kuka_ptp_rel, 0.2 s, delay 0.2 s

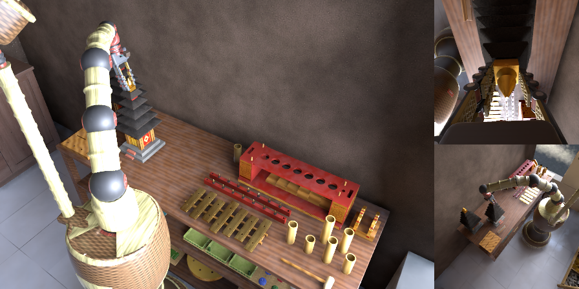R joints -31 37 11 56 -11 87 -45, 655 312 425, -6 -26 -96, 98 -22 0, 39. Torso joints 244. Base. Camera -624 -692 1422, 68 29 -67, 37 -93 -2

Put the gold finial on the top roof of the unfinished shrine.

GRIP(54.0)
